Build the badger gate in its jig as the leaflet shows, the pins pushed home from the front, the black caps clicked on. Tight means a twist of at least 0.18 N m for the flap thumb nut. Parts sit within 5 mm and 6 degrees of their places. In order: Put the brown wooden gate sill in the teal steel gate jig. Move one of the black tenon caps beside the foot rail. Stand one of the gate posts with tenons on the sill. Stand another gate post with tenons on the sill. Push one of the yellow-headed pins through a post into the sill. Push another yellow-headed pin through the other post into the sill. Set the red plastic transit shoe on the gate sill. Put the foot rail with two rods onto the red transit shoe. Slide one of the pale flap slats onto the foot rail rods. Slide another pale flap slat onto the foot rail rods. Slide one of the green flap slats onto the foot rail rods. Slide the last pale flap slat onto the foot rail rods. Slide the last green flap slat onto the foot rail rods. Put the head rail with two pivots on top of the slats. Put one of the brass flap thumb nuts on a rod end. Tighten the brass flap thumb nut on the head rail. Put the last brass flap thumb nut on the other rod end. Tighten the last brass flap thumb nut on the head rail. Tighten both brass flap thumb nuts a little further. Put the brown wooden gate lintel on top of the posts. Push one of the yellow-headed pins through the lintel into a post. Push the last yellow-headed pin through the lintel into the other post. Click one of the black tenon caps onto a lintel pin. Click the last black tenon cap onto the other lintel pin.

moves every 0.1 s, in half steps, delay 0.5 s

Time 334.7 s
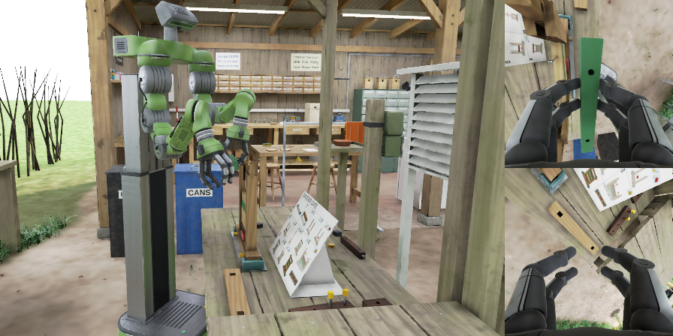C510 R475570580532591476578460453036t519474646i518527647m482527647r482473647e417550652 L482565660482598497403482485018t518516646i518482646m482482646r482516645e458519730

L545502511498500497500
L536502509
L525500507501500497500
L512500505
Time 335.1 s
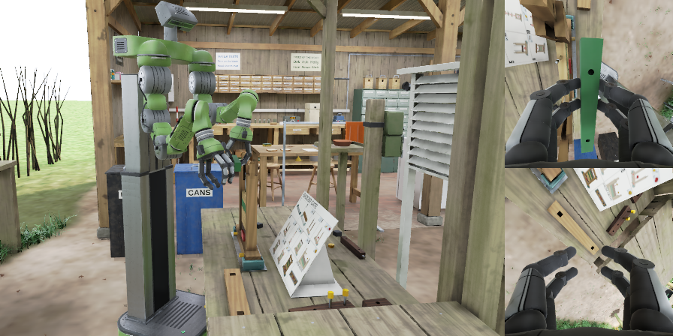C510 R475570580532591476578460453036t519474646i518527647m482527647r482473647e417550652 L486566661482598497403482485018t518516646i518482646m482482646r482516645e460519729

hold
hold
hold
L498506504
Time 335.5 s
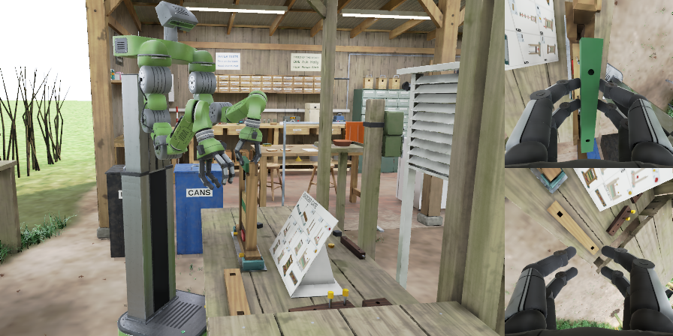C510 R475570580532591476578460453036t519474646i518527647m482527647r482473647e417550652 L496567662484599497403484485018t518516646i518482646m482482646r482516645e464518728

L499516505498500501500
L499524505
L499528505
L498526504
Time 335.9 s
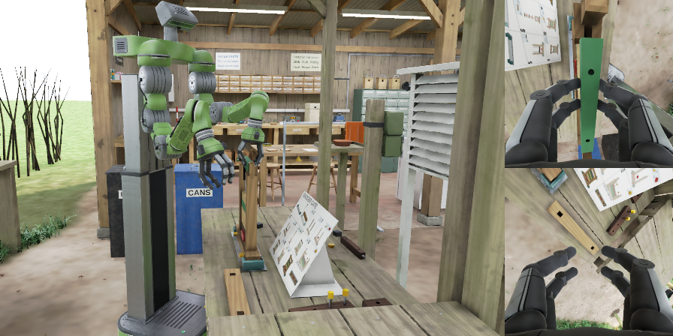C510 R475570580532591476578460453036t519474646i518527647m482527647r482473647e417550652 L497567662485599497402485485018t518516646i518482646m482482646r482516645e465518728

L498522504
L498516504
L499512503
L499506503
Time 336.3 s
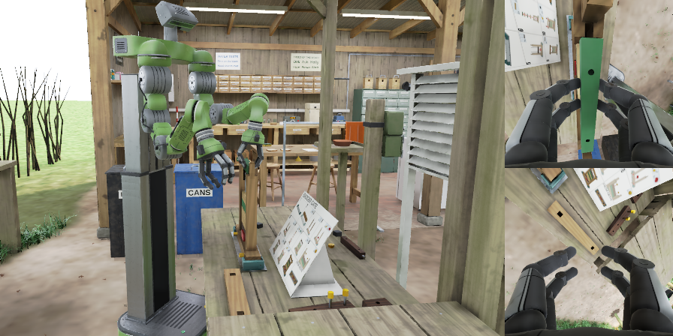C510 R475570580532591476578460453036t519474646i518527647m482527647r482473647e417550652 L497570663484599497402484485018t518516646i518482646m482482646r482516645e465520729

hold
hold
L499500505497500499500
L497506506495500499500
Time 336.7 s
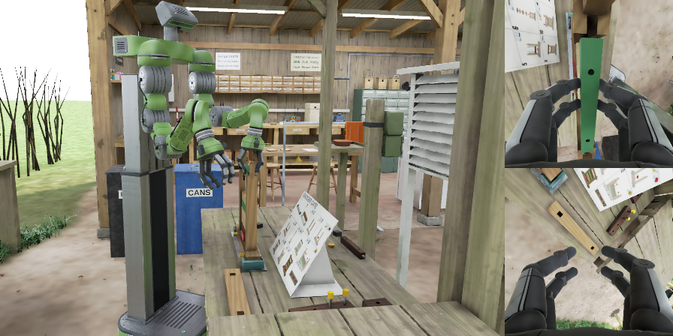C510 R475570580532591476578460453036t519474646i518527647m482527647r482473647e417550652 L497576663484599497402484485018t518516646i518482646m482482646r482516645e464523729

L498512508495500499500
L497518506496500500500
L498520504
L499518503
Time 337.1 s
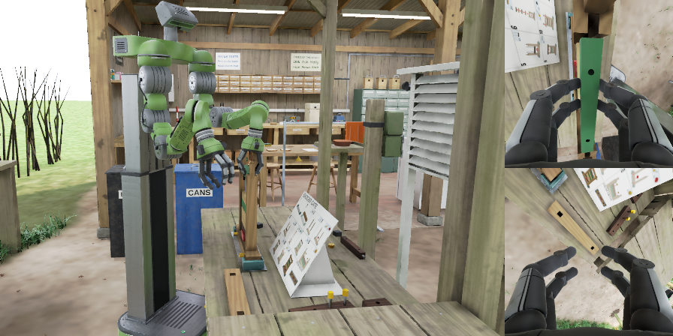C510 R475570580532591476578460453036t519474646i518527647m482527647r482473647e417550652 L497577663484599497402484485018t518516646i518482646m482482646r482516645e464524729

L499510503502500499500
hold
hold
L499508505
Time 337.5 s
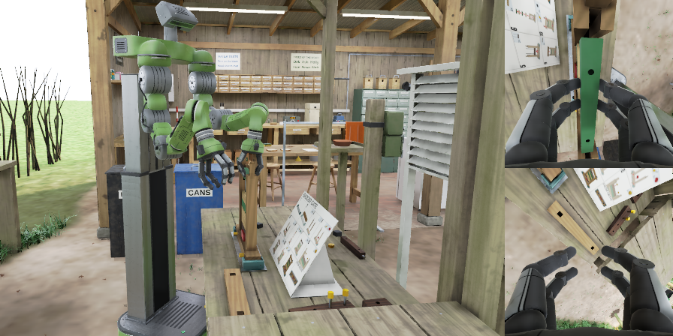C510 R475570580532591476578460453036t519474646i518527647m482527647r482473647e417550652 L497580664485599493402484486018t518516646i518482646m482482646r482516645e463527731

hold
L498498504504500502500
L498490501505500501500
L500480500504500500500
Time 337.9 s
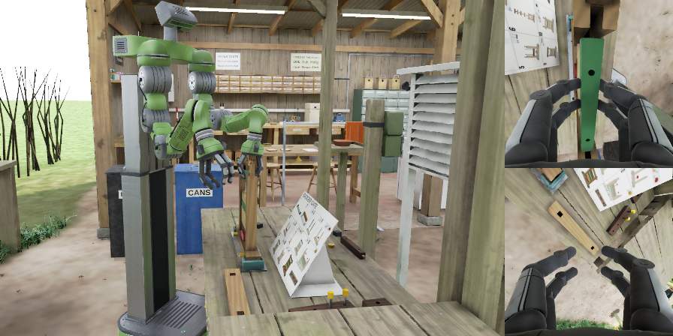C510 R475570580533591476578460453036t519474646i518527647m482527647r482473647e417550652 L497581663485599493402484485017t518516646i518483646m482482646r482516646e463528731

L497474499503500501500
R498496504 L497482502503500501500
hold
hold
hold
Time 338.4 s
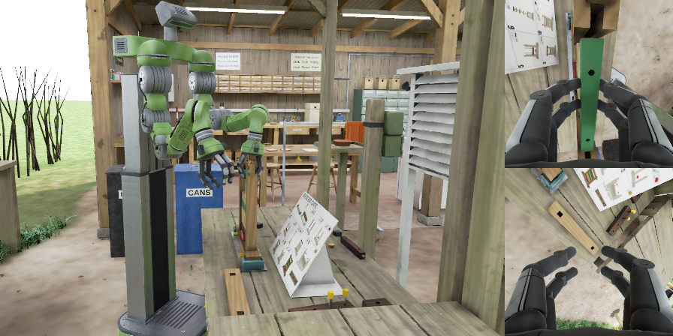C510 R475570580532591476578460453036t519474646i518527647m482527647r482473647e417550652 L497581663485599495402484485018t518516646i518483646m482482646r482516646e464527730

L500502500503500501500
L502506499507500500500
L502512499507500500500
L501518497505500501500
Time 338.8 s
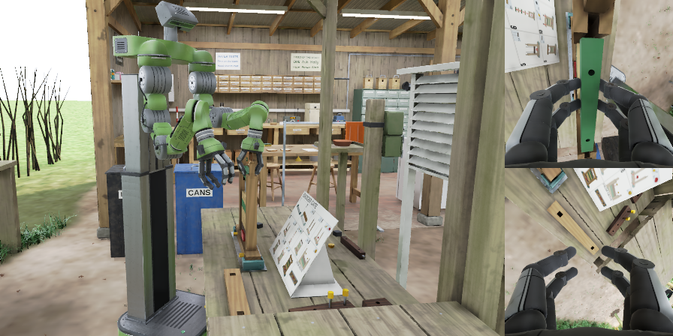C510 R475570580532591476578460453036t519474646i518527647m482527647r482473647e417550652 L497577663484599496402484485018t518516646i518483646m482482646r482516646e464524729

L500520500
L499518503499498498500
L499510505
hold
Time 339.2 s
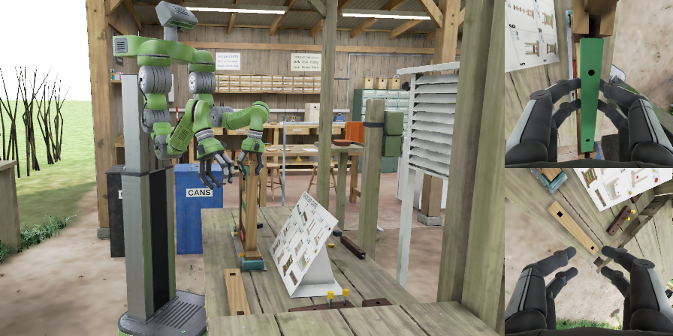C510 R475570580532591476578460453036t519474646i518527647m482527647r482473647e417550652 L497578663484599499403484484018t518516646i518483646m482482646r482516646e465523727

hold
hold
L498508504497500499500t501477490i500538478m500534481r500469486
L497520506495500499500t501481492i500532482m500529485r500475490
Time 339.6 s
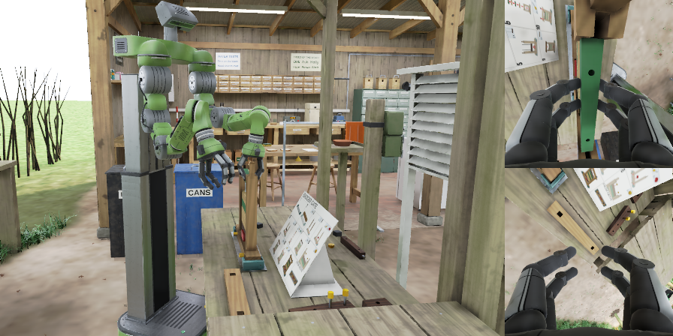C510 R475570580532591476578460453036t519474646i518527647m482527647r482473647e417550652 L498582662484599501403484483018t518516646i518483646m482482646r482516646e466524726

L500528507496500500500t500484494i500528486m500524488r500480493
L499532505t500486495i500525488m500521490r500482494
L499534503t500487496i500523490m500519492r500484495
L499534503t500488496i500521491m500517493r500485495
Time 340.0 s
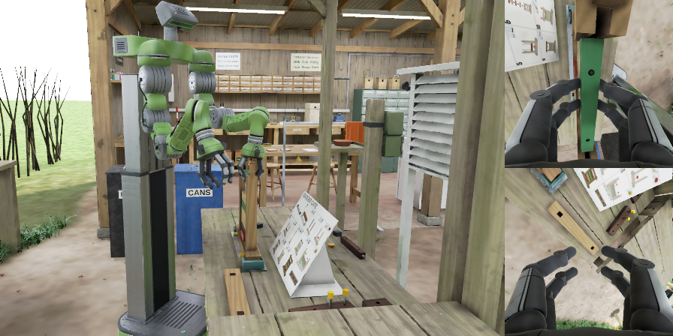C510 R475570580532591476578460453036t519474646i518527647m482527647r482473647e417550652 L498583662484599501403485483018t518516646i518483646m482482646r482516646e465525726

L499528503i500519492m500515494r500485495
L499522503t500489496i500518492m500514494r500486495
L498516504i500517493m500513495
L498510504r500487495
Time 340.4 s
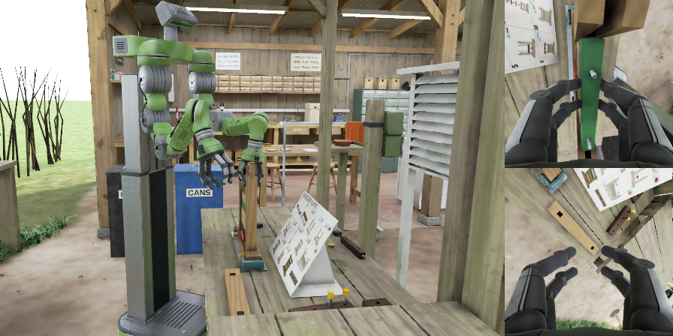C510 R475570580532591476578460453036t519474646i518527647m482527647r482473647e417550652 L498589663484599498403484484019t518518647i518483646m482483645r482518647e465529728

hold
Lt500490496m500512495
Li500516494m500512496
Lm500511496
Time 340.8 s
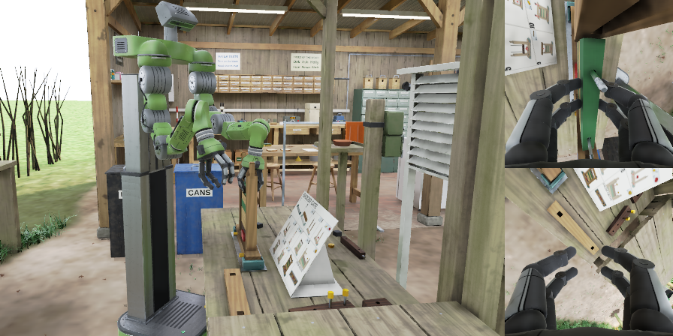C510 R475570580532591476578460453036t519474646i518527647m482527647r482473647e417550652 L498596663484599499403484484019t518518647i518483646m482483645r482518647e465532728

Rt499497501i500502500m500502500r500497500 L498504504t500492498i500512496m500509497r500490497
Rt499494501i500505500m500505500r500494500 L498504504t500497499i500504499m500503499r500497499
Rt500494500r500495500 Lt500501500i500499500m500499500r500501500
Lt500501500r500501500
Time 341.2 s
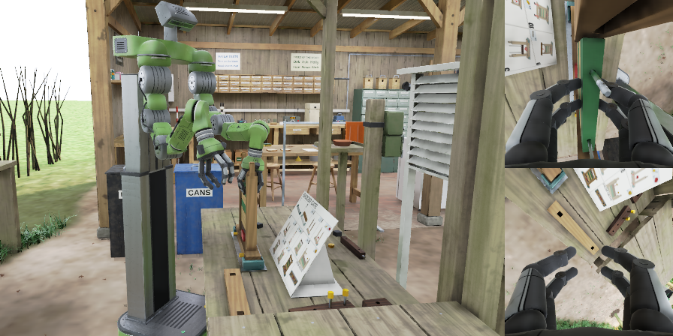C510 R475570580532591476578460453036t519474646i518527647m482527647r482473647e417550652 L498597663484599498403484484019t518518647i518483646m482483645r482518647e465532728

Lt500502500i500498500m500498500r500501500
Lt500502500i500498500m500498500r500502500
Lt500505499i500494500m500494500r500506499
Lt500505500i500493501m500493501
Lt500504500
Li500497500r500502500
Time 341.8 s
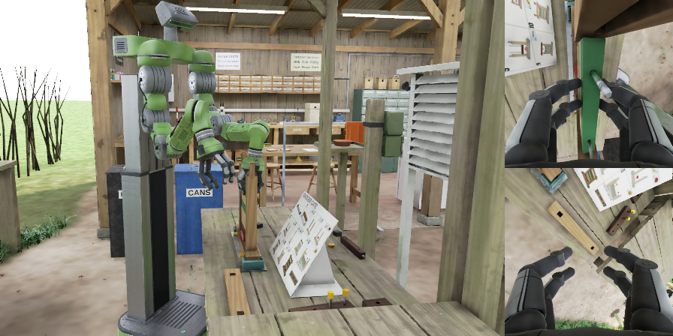C510 R475570580532591476578460453047t519468647i518531647m482531647r482468647e417550652 L498597663484599498403484484023t518520647i518482646m482482645r482520647e465532728

R497496502500498500500 L499496503
R479490496499492503500 L502484503
R457482490499484505500 L506466503
R435472484498476508500 L510440506
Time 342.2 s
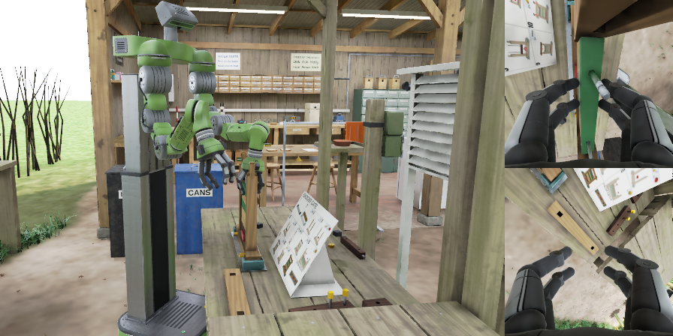C510 R475570580532591476578460453048t519468647i518532647m482532647r482468647e417550652 L498598663484599498403484484032t518525647i518477646m482477646r482524647e465533728

R419464480499472510500 L516422512499498498500
R413462477499470510500 L533428529498490492500
R415464477500468512500 L551440549496484489500
R416462479498468513500 L565450564495480484500
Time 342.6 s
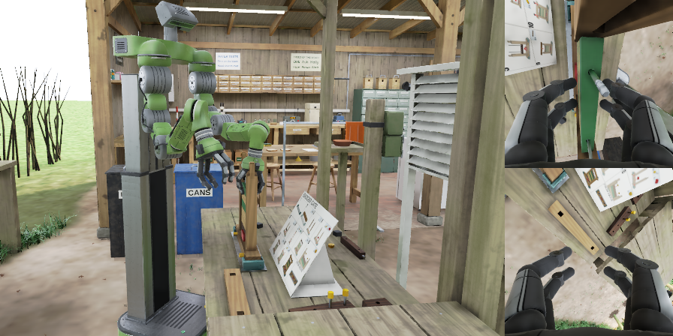C510 R473569579532592477580460455048t519468647i518532647m482532647r482468647e417549651 L498596663484599498403484484037t518527647i518474646m482474646r482526646e465532728

R416462479498468513500 L572456569494478482500
R415464477498468513500 L573458571493478481500
R418464478497468511500 L572458569493478481500
R429470481499472510500 L570456568494478482500
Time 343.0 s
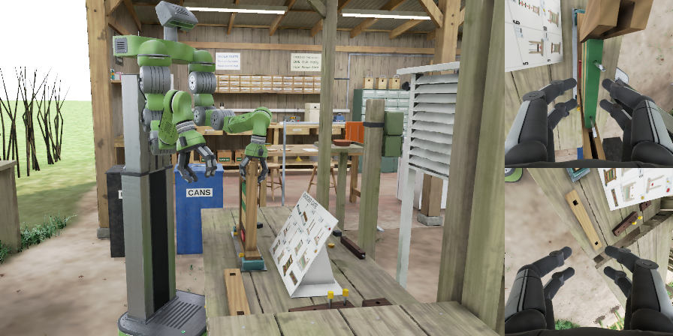C510 R457563575531593482590465472048t519468647i518532647m482532647r482468647e412544648 L503582665487599496403487481037t518527647i518474646m482474646r482526646e466527730

R446478487500480507500 L570456568494478482500
R472486495499490505500 L572458569495478480500
R491494501 L573458571495476480500
L571458570493476481500
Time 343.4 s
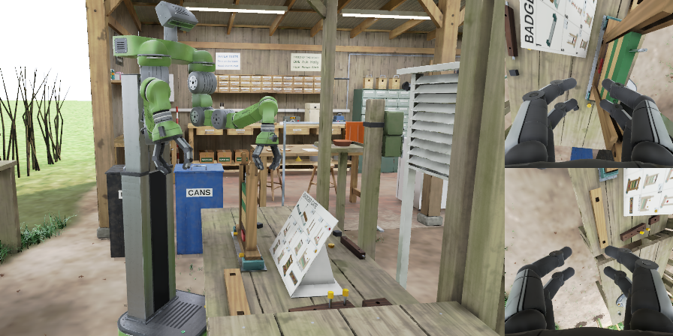C510 R439555570526596488596473495048t519468647i518532647m482532647r482468647e407533643 L519572679501599490406497466037t518527647i518474646m482474646r482526646e466527740

L571458570493478481500
L570458568493478481500
L570458568493478481500
L570458568493478481500
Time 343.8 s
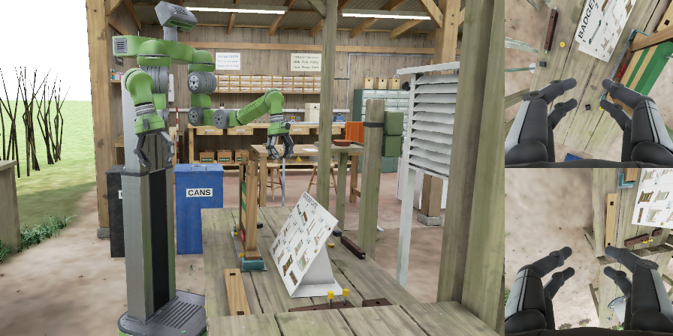C510 R427550567523597492597478510048t519468647i518532647m482532647r482468647e404524641 L535562693516598486414508450037t518527647i518474646m482474646r482526646e468527747

L572456569493476481500
L572458569493476481500
L570460568493478481500
L559464558494482482500
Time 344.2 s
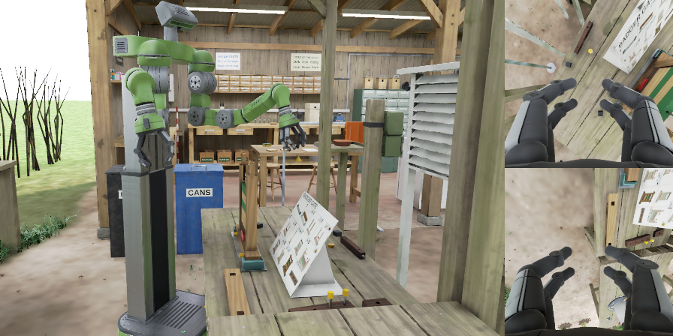C510 R427550567522597491597479510048t519468647i518532647m482532647r482468647e404524641 L552553708532593485425516435037t518527647i518474646m482474646r482526646e471527752

L545470546496486486500
L522484526498492492500
L505494509
hold
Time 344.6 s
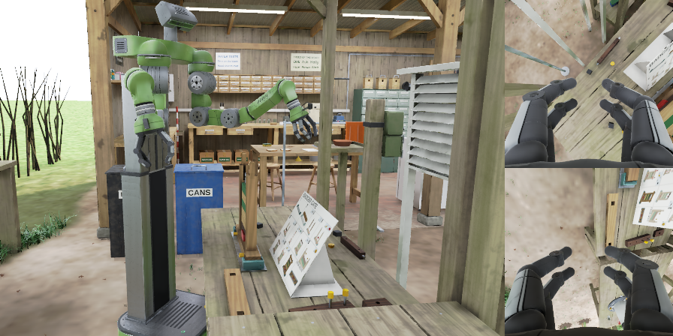C510 R427550567522597491597479510048t519468647i518532647m482532647r482468647e404524641 L569544722547587487440521423037t518527647i518474646m482474646r482526646e476526755

hold
hold
hold
hold
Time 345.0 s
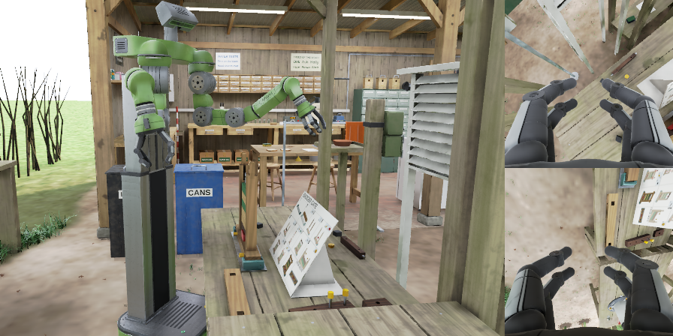C510 R427550567522597491597479510048t519468647i518532647m482532647r482468647e404524641 L580538731556582490451523416037t518527647i518474646m482474646r482526646e480525758

R499498503
R499498503
hold
hold
R499498503 B500500503
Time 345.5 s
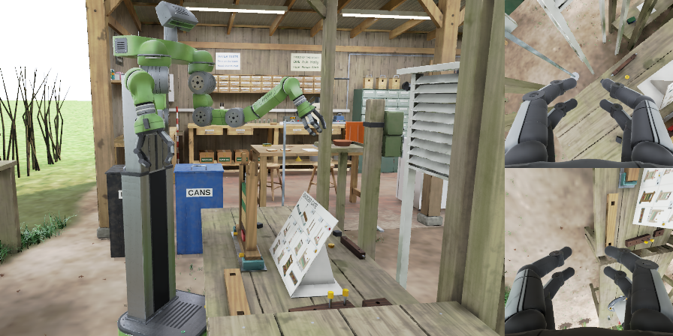C510 R427550567522597491597479510048t519468647i518532647m482532647r482468647e404524641 L580538731557582490451523416037t518527647i518474646m482474646r482526646e480525757

B499498510
B498496521
B497495532
B496493542
B495491551
B494490559
B493489566
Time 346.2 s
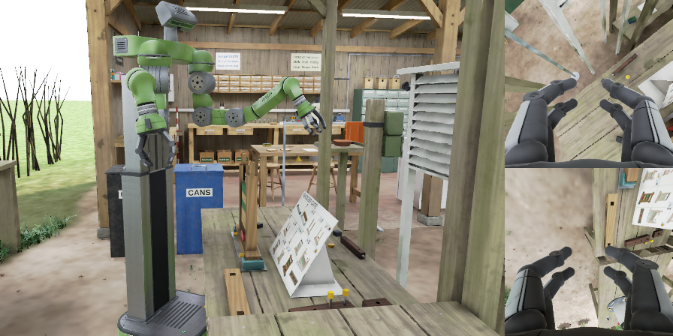C510 R429550567522597492597479512048t519468647i518532647m482532647r482468647e405524640 L579538733557582491452523415037t518527647i518474646m482474646r482526646e480525758

B493488571
B493487575
B493487577
B493486578
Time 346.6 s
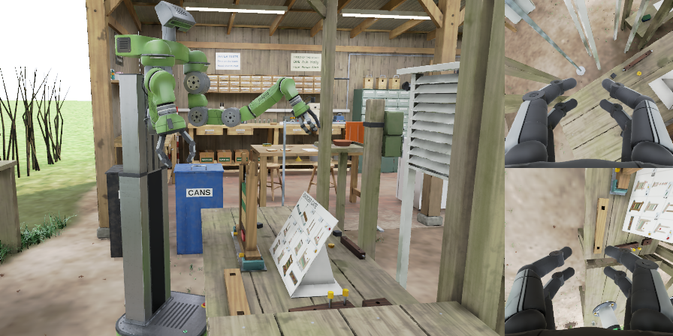C510 R447550570523597494595479523048t519468647i518532647m482532647r482468647e414524640 L575538753557582498463523410037t518527647i518474646m482474646r482526646e473525766

B493487577
B493487575
B493488570
B494489564
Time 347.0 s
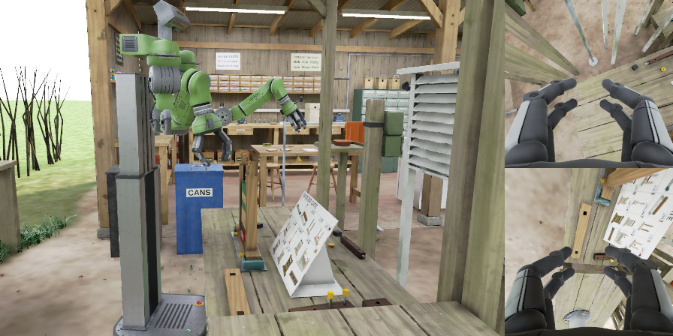C510 R475550580524597499588479543048t519468647i518532647m482532647r482468647e429524641 L562538786557582510483523404037t518527647i518474646m482474646r482526646e460525777

B495490557
B495492549
B496493540
B497495530
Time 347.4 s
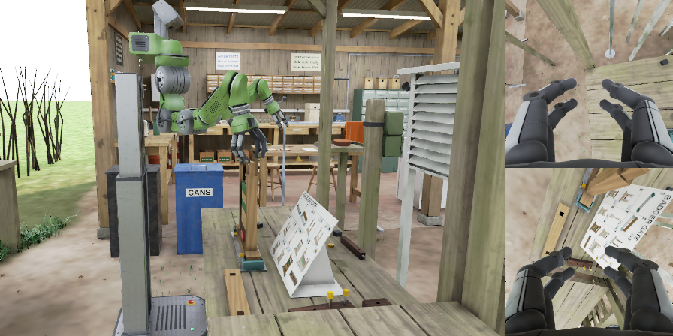C510 R504550597523597505575479562048t519468647i518532647m482532647r482468647e444524646 L540538818553582523505523403037t518527647i518474646m482474646r482526646e443525785

B498497519
B499499508
B501500506
B503500513
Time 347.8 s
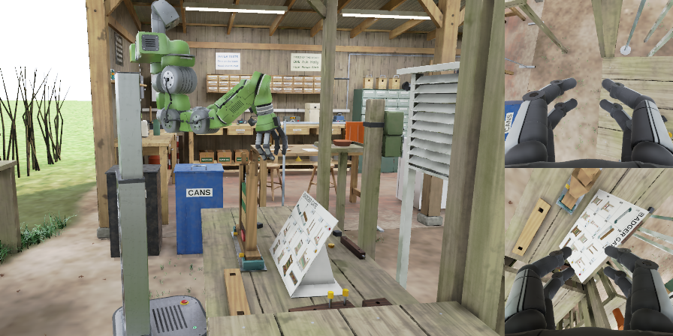C510 R523550615522597509563479575048t519468647i518532647m482532647r482468647e455524652 L519538839548582532523523405037t518527647i518474646m482474646r482526646e429525789

B505500524
B506500534
B508501543
B510501551
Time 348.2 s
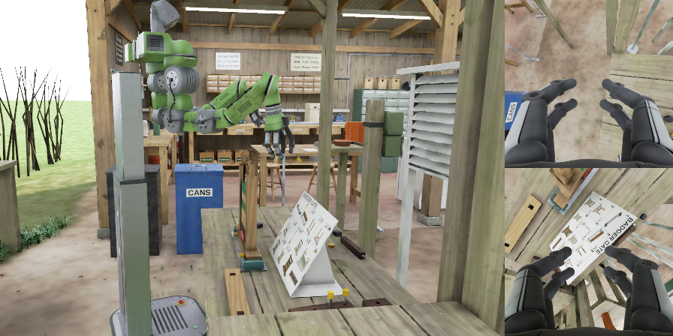C510 R529550622521597510558479579048t519468647i518532647m482532647r482468647e459524655 L510538845546582535529523407037t518527647i518474646m482474646r482526646e424525790

B512501559
B513501566
B514501572
B514501575
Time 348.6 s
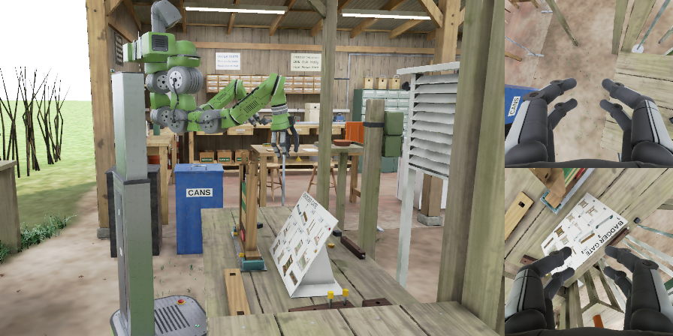C510 R536550632521597512553479582048t519468647i518532647m482532647r482468647e464524660 L503538854543582538535524409037t518527647i518474646m482474646r482526646e421525793

B515501578
B516502579
B516502579
B515502577
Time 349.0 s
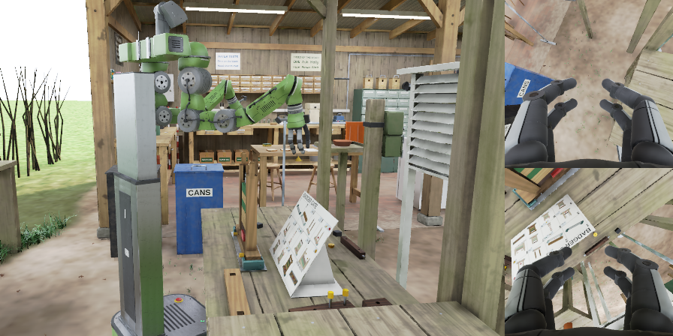C510 R552550662518597515537479590048t519468647i518532647m482532647r482468647e477524677 L481538875536582545550523417037t518527647i518474646m482474646r482526646e410525800

B514501574
B513501571
B512501565
B512501559
